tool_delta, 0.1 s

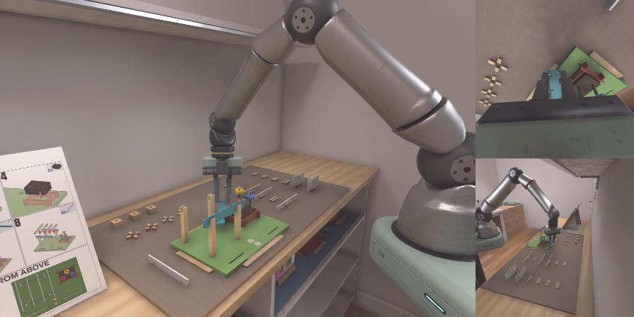R -43 338 769, 0 98 -17, 100 0 1, 21. Base. Camera 1202, 0 27 96, 100 0 0

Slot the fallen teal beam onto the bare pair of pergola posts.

R529504491500500500479 B500500500
